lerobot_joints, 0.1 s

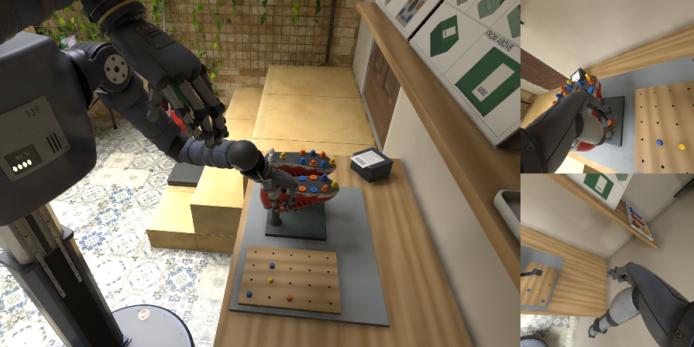R joints 120 10 -78 101 -95 102 -91, 438 54 613, 0 0 -100, 100 0 0, 96, tips 15 -12 123, 21 106 124, 4 106 125, -13 107 122, -28 104 102. L joints 6 28 -8 116 -4 -99 62, 470 361 203, 0 -1 -100, -61 -79 0, 8, tips 15 -35 124, 24 -58 126, 7 -57 125, -10 -42 58, -22 -41 53. Torso joints 874. Base. Camera 718 -269 843, -35 71 -61, 89 45 0
{"right_j1.pos": 119.9, "right_j2.pos": 10.1, "right_j3.pos": -77.5, "right_j4.pos": 100.5, "right_j5.pos": -95.0, "right_j6.pos": 102.2, "right_j7.pos": -90.9, "right_grip.pos": 100, "right_thumb_x.pos": 14.9, "right_thumb_y.pos": -12.0, "right_thumb_z.pos": 123.1, "right_index_x.pos": 21.1, "right_index_y.pos": 105.6, "right_index_z.pos": 124.2, "right_middle_x.pos": 3.9, "right_middle_y.pos": 106.3, "right_middle_z.pos": 125.3, "right_ring_x.pos": -12.6, "right_ring_y.pos": 106.7, "right_ring_z.pos": 121.6, "right_little_x.pos": -28.2, "right_little_y.pos": 104.4, "right_little_z.pos": 102.2, "left_j1.pos": 5.7, "left_j2.pos": 28.2, "left_j3.pos": -7.8, "left_j4.pos": 115.8, "left_j5.pos": -3.5, "left_j6.pos": -99.3, "left_j7.pos": 62.0, "left_grip.pos": 8, "left_thumb_x.pos": 15.3, "left_thumb_y.pos": -34.7, "left_thumb_z.pos": 124.2, "left_index_x.pos": 23.8, "left_index_y.pos": -57.6, "left_index_z.pos": 125.8, "left_middle_x.pos": 6.6, "left_middle_y.pos": -57.1, "left_middle_z.pos": 125.4, "left_ring_x.pos": -9.8, "left_ring_y.pos": -41.6, "left_ring_z.pos": 58.0, "left_little_x.pos": -21.7, "left_little_y.pos": -40.9, "left_little_z.pos": 52.6, "t1.pos": 874.4, "forward.pos": 0.0, "left.pos": 0.0, "turn_left.pos": 0.0}

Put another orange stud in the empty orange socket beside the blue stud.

{"right_j1.pos": 119.9, "right_j2.pos": 10.1, "right_j3.pos": -77.5, "right_j4.pos": 100.5, "right_j5.pos": -94.9, "right_j6.pos": 102.3, "right_j7.pos": -90.9, "right_grip.pos": 100, "right_thumb_x.pos": 14.9, "right_thumb_y.pos": -12.0, "right_thumb_z.pos": 123.1, "right_index_x.pos": 21.1, "right_index_y.pos": 105.6, "right_index_z.pos": 124.3, "right_middle_x.pos": 3.9, "right_middle_y.pos": 106.3, "right_middle_z.pos": 125.3, "right_ring_x.pos": -12.6, "right_ring_y.pos": 106.7, "right_ring_z.pos": 121.6, "right_little_x.pos": -28.2, "right_little_y.pos": 104.3, "right_little_z.pos": 102.2, "left_j1.pos": 9.9, "left_j2.pos": 30.7, "left_j3.pos": -3.2, "left_j4.pos": 112.7, "left_j5.pos": -1.4, "left_j6.pos": -103.6, "left_j7.pos": 62.5, "left_grip.pos": 0, "left_thumb_x.pos": 16.1, "left_thumb_y.pos": -42.6, "left_thumb_z.pos": 122.0, "left_index_x.pos": 22.9, "left_index_y.pos": -53.3, "left_index_z.pos": 124.3, "left_middle_x.pos": 5.7, "left_middle_y.pos": -54.7, "left_middle_z.pos": 123.9, "left_ring_x.pos": -9.9, "left_ring_y.pos": -41.1, "left_ring_z.pos": 58.2, "left_little_x.pos": -21.4, "left_little_y.pos": -40.9, "left_little_z.pos": 52.5, "t1.pos": 874.3, "forward.pos": -0.1, "left.pos": 0.1, "turn_left.pos": 0.0}
